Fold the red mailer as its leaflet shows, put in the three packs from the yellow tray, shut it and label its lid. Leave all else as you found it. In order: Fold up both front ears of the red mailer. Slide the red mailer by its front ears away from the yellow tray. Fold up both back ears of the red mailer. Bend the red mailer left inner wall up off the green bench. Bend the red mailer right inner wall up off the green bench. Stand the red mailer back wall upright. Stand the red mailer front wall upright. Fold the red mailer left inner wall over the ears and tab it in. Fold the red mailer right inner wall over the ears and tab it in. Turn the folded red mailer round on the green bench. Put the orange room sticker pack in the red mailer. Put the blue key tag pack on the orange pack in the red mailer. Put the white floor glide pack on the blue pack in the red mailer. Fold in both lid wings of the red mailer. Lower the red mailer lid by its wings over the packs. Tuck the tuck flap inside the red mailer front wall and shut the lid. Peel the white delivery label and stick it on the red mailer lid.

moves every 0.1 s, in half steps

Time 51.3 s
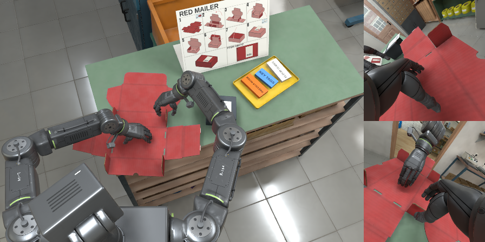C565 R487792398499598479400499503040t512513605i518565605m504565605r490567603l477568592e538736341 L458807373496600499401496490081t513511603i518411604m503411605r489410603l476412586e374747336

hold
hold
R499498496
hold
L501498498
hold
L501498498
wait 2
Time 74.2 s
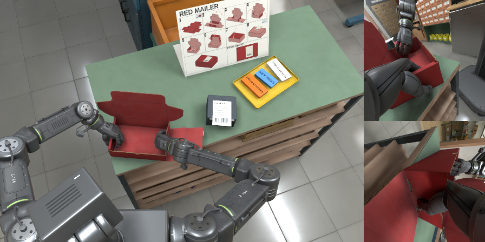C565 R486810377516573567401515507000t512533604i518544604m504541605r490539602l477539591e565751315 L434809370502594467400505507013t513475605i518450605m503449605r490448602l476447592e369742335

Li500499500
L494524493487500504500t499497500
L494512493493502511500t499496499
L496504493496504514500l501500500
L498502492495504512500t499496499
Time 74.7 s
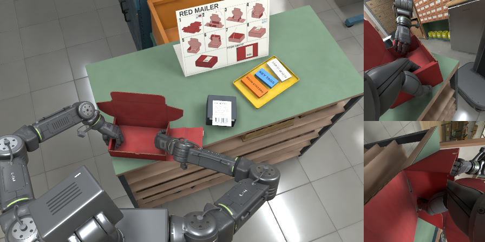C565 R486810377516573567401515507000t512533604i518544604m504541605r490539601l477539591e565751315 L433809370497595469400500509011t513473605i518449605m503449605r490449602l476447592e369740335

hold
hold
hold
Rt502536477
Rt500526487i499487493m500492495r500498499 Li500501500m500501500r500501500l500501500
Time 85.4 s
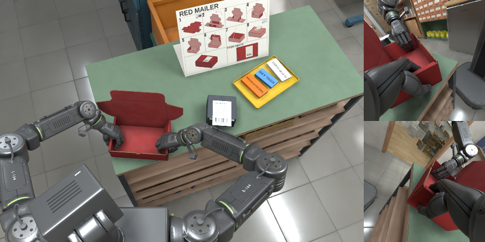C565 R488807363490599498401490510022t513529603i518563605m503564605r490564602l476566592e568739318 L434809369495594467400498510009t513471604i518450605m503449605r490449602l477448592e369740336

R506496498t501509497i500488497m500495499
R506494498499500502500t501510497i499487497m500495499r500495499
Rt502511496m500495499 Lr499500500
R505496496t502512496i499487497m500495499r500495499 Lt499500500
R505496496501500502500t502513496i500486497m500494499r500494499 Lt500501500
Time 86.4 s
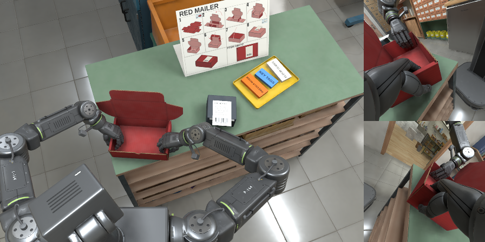C565 R489806362488599498401488510015t513533602i518559605m503560604r490560602l476566592e569739317 L434809369495594467401498510009t513471604i518450605m504449606r489449602l477448592e369740336

Rt502518492i499483495m501493498l501499500
Rt502519491r500494498
R501498498t503520491i499484495m500494499r501494498
R501496498t503520490i500484495r501494499
R501496498t503520490i500485495m500495499l500499500
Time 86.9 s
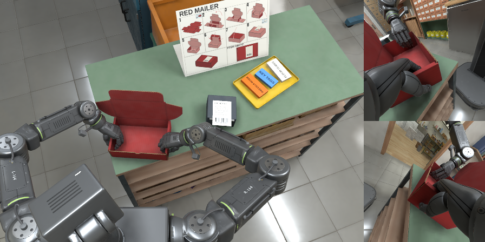C565 R490806362488599498401488510005t513537601i517553604m504555603r490555601l477565592e569739317 L434809369495594467400498510009t513471604i518450605m504450605r489449602l477448592e369740336

R502494499t503521489i500485494m500495498l500498500
Rt503522488i499484494m500495498r500495499 Li499501500
Rt503523487i499483493m500494498l500498500 Lm499501499
R501498498t503524487i498482493m500493498r500494498l500498500
Rt503525486l500498500 Li500501500
Rt504525485i499481492r500494498l500498500
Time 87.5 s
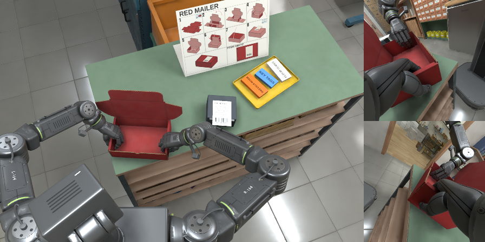C565 R490805362488599497401488510004t513537602i516553604m504554604r490554601l477563592e569739317 L434809369495594467400498510009t513471604i517450605m503450605r489449602l477448592e369740336

R500500500498502501500t504524486l500498500
R495504504481502499500t503521490i501483494m500494498
R490510507462502497500t502518491i499485494m500495498 Li501501500m501502500
R488516508446500495500t502516492i498487495r500496499e445516554
R486518508444498494500t501514494i498491496m500498499r500497500 Lm501501500
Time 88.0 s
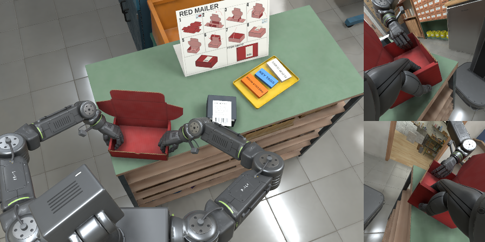C565 R489807363490597479401492512004t513535603i518552605m503553603r489553601l477562592e564741322 L434809369495594467400498510009t513472605i518451605m503451605r489449602l477448592e369740336

R489518505459498495500t501510496i499493497m500500501r500499500 Lm500499500
R492518500t501509497i500495498m500501501 Li500499500
R497526497t503513495r500500501l500499500
R499530498t503512495i500496499
R499530496t503511496i500497499 Lt502497499
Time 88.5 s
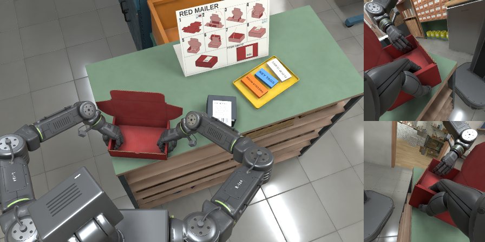C565 R488808363491594466401495512006t511533604i517551604m503553604r489552602l477561592e559742326 L433809369495594467400498509011t511473605i518450605m503450605r489449602l477448592e370740336

R499532496r500499500
R499532496t502513495i500495499r500498499
R499534496t502515494m500499500l500499500 Lt502496500
Rt502516493i500494498 Lt503496500
R498530494t502515494
R498520494487498491500t502514494i500495498 Lt503496499
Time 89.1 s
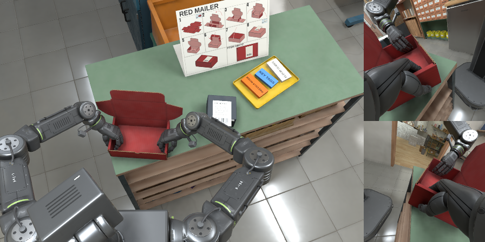C565 R488808364491595469401495511005t513533603i517550604m503552604r489552602l476560592e559743326 L433809368495594467400498509010t512473605i518450605m503450605r489449602l477448592e370740336

R496510495492496486500t501513495i500496499l501499500 Lt503495499
R496508495492496486500
Rt501513495
hold
Rr500499500
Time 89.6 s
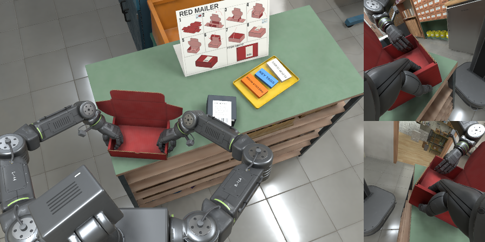C565 R488808364498595468400502510005t513534603i518551604m503553604r489552602l477559592e559741327 L433809369495594467400498510010t513473605i518450605m503450605r489449602l477448592e369740336

R498508494t502512495 Lt501495498
Rt502516493i499493497l500499500 Lt500496499i500503500m500502500r501503500l500502500
Rt504527485i499487494m500496498r501496499 Lt500492498i499503499m500501500r501506500l500506500
Rt506532480i499483493m500494497r501495498l500498500 Lt501480493i499509497m500504498
Rt506532480m500493497 Lt504468484i499514493m500507496
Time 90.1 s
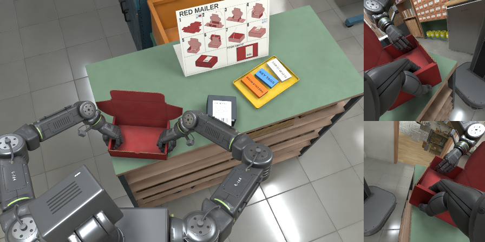C565 R488808364499594467400502510004t512535603i516551604m503552603r490552602l477557592e559741327 L433809369495594467400498510006t513471605i517454604m503452604r490453603l477453592e369740336

Ri500483493l500498500 Lt505464480i499516492m500508496r500506497
Rm501494498l500498500
R497506497l500498500 L501500502r501506497
R493498512l501497500 L496492514t504467482i496513494m501505498r501505498
R488490531496498499500 L492482529498498501500t503470485i496511495m501504499r501504498
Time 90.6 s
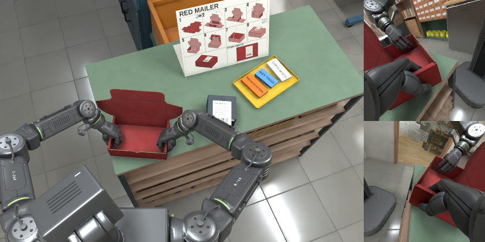C565 R488808365499594467400502509004t513535603i517551604m504552604r490552602l477554592e558741328 L433809370494594467401497510004t513470604i517454604m503453604r490454602l477453592e369740336

R486488544 L489482541498496501500t503473488i497510496m501503499
R485490548498496499500l500498499 L491486547t503476489i501509496
R485492548e451498533 L490490545499496498500t503478491i500508497m500503499r500504498
R486492546e453498531 L492490542t503480492i500507497m500502499
R488494531502498499500e465498523 L493494527502496499500i500506498
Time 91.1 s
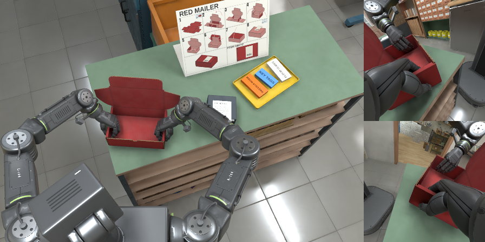C565 R485806376500594465400502507004t513535603i517551604m504552604r490552602l477552591e549741334 L430806381495594466400498508005t513471604i517454604m504453604r489453602l477453592e375740339

L498496513t502481493
R497498503
Lt502480492
hold
hold
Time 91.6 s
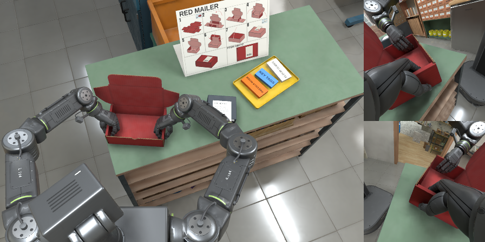C565 R485806377500594465400502507004t513535603i517551604m504552604r490552602l477552591e548741335 L430806382495594466400497507005t513471605i518454605m504453604r489453602l477453592e376740339

Lt502479491 B500496503
Li499507497 B499490509
B499483515
Lt503478491m500503498l500501500 B498477521
Lt503477490 B498470527
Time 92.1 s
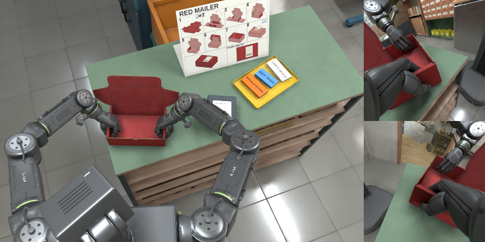C565 R486806378502594465400503502004t513535603i517551604m504552604r490552602l477552591e551741338 L431806380497594466400497502005t513471604i517454604m504453604r489453602l477453592e379740335

Lt503476489i500508496 B498464533
Lt503475489l500502499 B498458538
Lt504474488i500509496m500504498 B498453543
Lt504472487i500510496m500505498r501505498 B498448547
Lt504471486i500511496l501501500 B498443551
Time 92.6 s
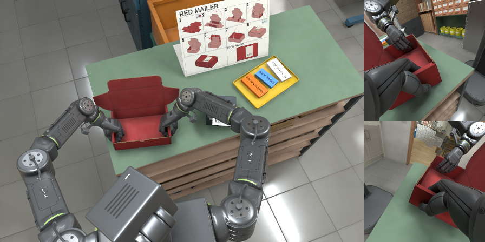C565 R492806381507594466401503486004t513535603i517551604m504552604r490552602l477552591e561741351 L437806374502594466401497486004t513470604i518454604m503453604r489453602l476454591e392740323

B498439554
Rt506532479l501500500 Lt504472487i499510496 B498437557
Lt503474488i498509496m500504498 B498435560
Lt503476490i498508497m500503499 B498433562
Lt503478491i499507497r501504498 B498431562
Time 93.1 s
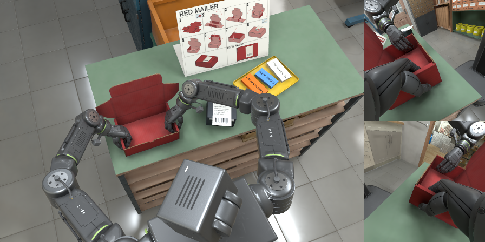C565 R498806386515594469407502464004t513535603i517551604m504552604r490552602l478553591e571741372 L446806367510594467407497464005t513471604i517454604m503453604r489453602l477454592e413740307

Li500506497m501502499 B498431562
Lt503480492i500506498 B498431562
Lt502480492i500505498 B498432561
Lt502479492i500506498 B498434560
Lt502478491i500507497 B498437558
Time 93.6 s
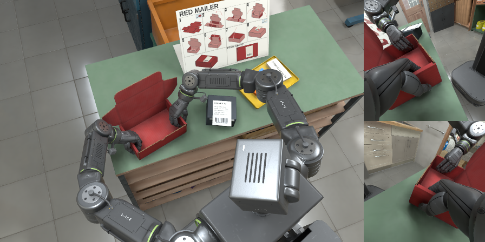C565 R504806393521594473418502443004t513535603i517551604m504552604r490552602l478553591e578741397 L457806363517594470417497444005t513471605i518454604m504453604r490453602l477454592e439740297

B498440555
B498444551
Lm500503499 B498448547
Lt503477490 B497453542
B497458538
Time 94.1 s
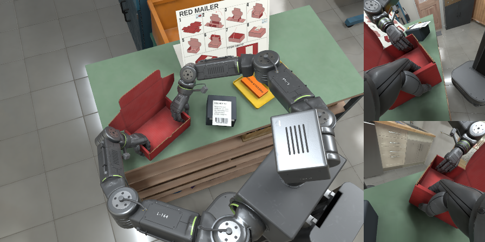C565 R506806400526594477429502430004t513535603i517551604m504552604r490552602l478553591e579741417 L467806361522594474429497430005t513471605i518454604m504453604r490453602l477454592e461740293

Lm500503498 B498464533
B499470527
Lt503478491 B499477521
R498500494 B499483515
Lt503476490 B499490509
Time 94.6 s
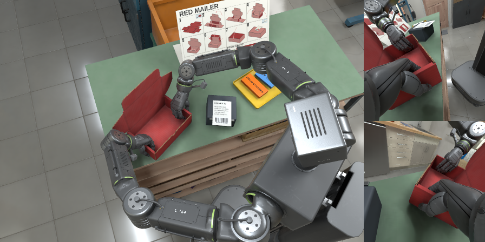C565 R507806403528594479435502424004t513535603i517551604m504552604r490552602l478553591e578741427 L471806361524594476435497424005t513471605i518454604m504453604r490453602l477454592e472740292

Li499507497
Lt503476489
hold
Lt503475489i499508497
Lm500504499l501502499
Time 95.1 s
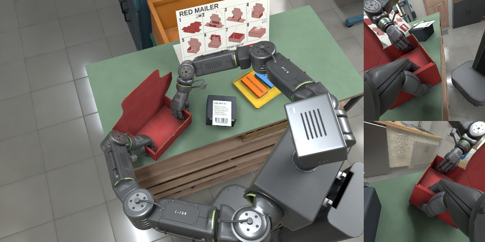C565 R507806402528594479435502424004t513535603i517551604m504552604r490552602l478553591e578741428 L470806360524594476435497424005t513470604i517454604m504453604r490453602l477454592e473740292

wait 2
Lt503476489i500507497
Lt503477490m500503498l500501500
Lt503478491i500506498
Lt503479491
Lt503478491
R501500498 L501500498500500500500
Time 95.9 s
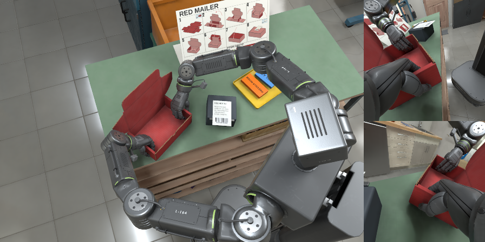C565 R507806403528594479435502424004t513535603i517551604m504552604r490552602l478553591e578741428 L471806361524594476435497424005t513470604i517453605m503453604r490453602l477454592e473740292

R499506496 L501506498
R496514495 L499512498r500504498
R496518495 L499516498t502479492
R496518495 L500514500502498499500
L502510499m500503499
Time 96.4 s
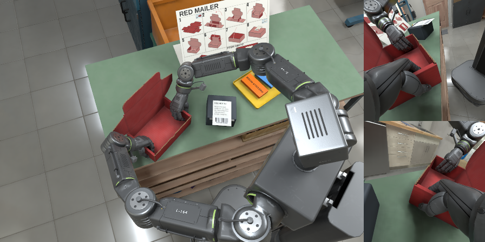C565 R506808402527594480436502424004t513535603i517551604m504552604r490552601l478553591e577742427 L470809360524594476435498424005t512471605i517454605m503453604r489454602l477454592e474741293

R499510496 L502504499t503479492i500505498m500502499
Lt503480492i500504498r500503499
Lt503481492
Lt503480492
R499508496t504523489i500489496m500497499r500498499 Lt502487496i500503500m500501500r501502499
R499506496t501506498i500497499m500499500r500499500 L502500499t500497499i500501500r500501500l500501500
R500504494t500499500i500501500m500501500r500501500l500501500 L503498497t500501500i500499500m500499500r500499500l500499500
R500504494499502498500t500499500i499502500m500502500r500502500l500502500 L503498495498498499500t500501500i500498500m500498500r500498500l500498500
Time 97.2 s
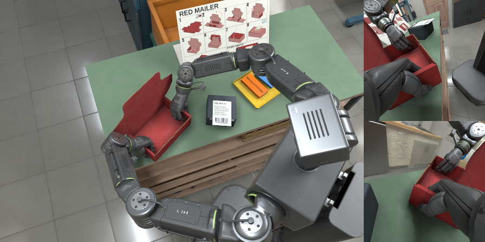C565 R506808402527594480435502424006t514532604i518551604m504552604r490552601l478553591e577742427 L470809360524594477435498424007t512473605i517453605m503453604r489453602l476454592e474742293

R500494494500504500500t500499499i500503500m500503500r500503500l500503500 L503488495500496500500t500501500i500497500m500497500r500497500
R501466496504504505500t500499499i500503500m500503500r500503500l500503500 L501462496506496505500t500502500i500497500m500497500r500497500l500497500
R499438498508506512500t500491500i500507501m500507501r500507500l500507500 L499436498511494509500t501506499i500493500m500493500r500492500l499491500
R499426502512508519500t499482500i500513501m500513501r500511501l500511500 L498426499517492516500t501512499i500487501m500487501r500486500l500484500
R497428505516510525500t499479501i500518501m500517501r500515501l499517501e539456526 L496430501522490518500t501515499i500483500m500483501r500483500l500484501e484458446
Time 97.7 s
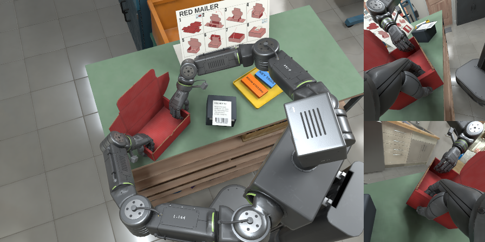C565 R505800402520597483433501426023t513523604i517559605m504560605r490559602l478561591e581738430 L469800360520596483438499421022t512479604i517445605m503445604r489444602l476444592e471737285

R498436507516510526500t499479501i500520501m500519501r500515501l500515500e538460522 L495436504525490522500t500516500i500481500m500481501r501487500l500481500
R505442517516508525500t500483501i500517500m499517500r500516500l499515497e544464520 L489438499523492520500t500516500i500481500m500481500r501485500l500483498
R537448547509506516500t500489500i500509499m499510500l500508497e563470521 L475438478517496516500t500514500i500485500m500485500r500484500l501486496
R572456575i500502500m500503500 L459436460512504513500l501491497
R605466586501502504500i500499500m500499500 L448436453515512523500
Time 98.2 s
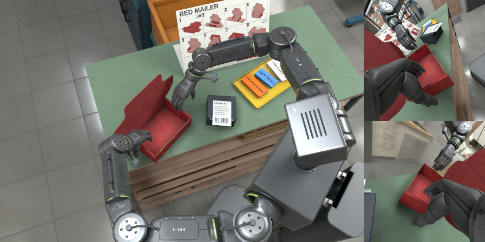C565 R507789408505600492428498430068t513500605i518580605m503581605r490579602l477580590e595730435 L465788359507600498442502419067t513500604i518420605m503420605r490422603l477422590e469728273

R621474579502502501500l500500501 L448438457520520534500
R634484565504504501500 L447444463525524541500
R639492555504504501500l499500500 L454452470524522539500
R643496547504506499500l500501500 L469470480516516526500
R643496547504506499500
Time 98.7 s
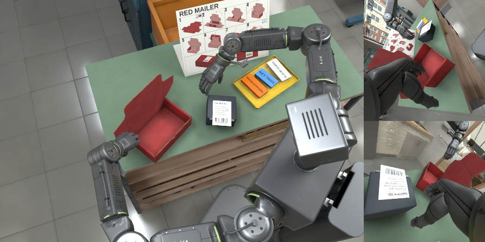C565 R535784424502600495427498432068t512499604i518579606m503580605r490580602l477579590e624726435 L453775352483597515430499428072t513503604i518419605m503418605r489418602l477418589e470724261

R643498547504506499500
R643498547504506501500
R643498547504506501500
R643502547504506501500
R638516545e576476448
